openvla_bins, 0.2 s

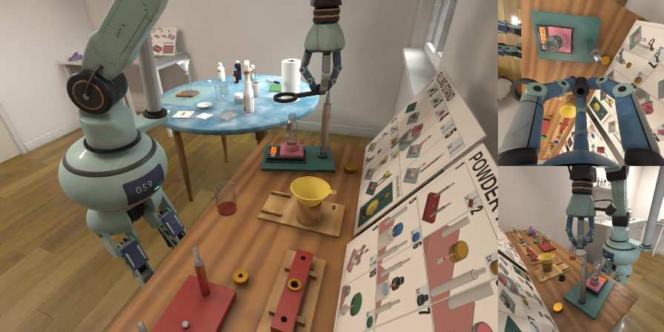R 188 -205 718, 7 85 52, 84 24 -49, 19, tips 0 -18 146, 16 9 146, -14 8 146. Base. Camera 463, -6 -85 -53

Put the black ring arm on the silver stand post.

140 105 133 129 151 143 7 128 128 128 128 128 128 128 128 128 128 128 128
